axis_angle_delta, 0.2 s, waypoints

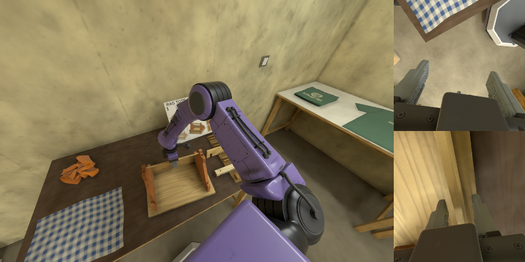R 526 -203 68, -1 1 -100, 95 -32 -2, 40. L 330 400 299, 0 0 -100, -77 -64 0, 94. Base. Head -38 44. Camera 115 -50 725, 57 -44 -69, -61 -79 0

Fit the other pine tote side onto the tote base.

right position: 0.0 0.0 4.9; rotation: -0.18 -0.98 -0.02 0.8
left position: -0.1 0.1 0.1; rotation: -0.97 0.13 -0.19 0.5
base: 0.0 0.0 0.0
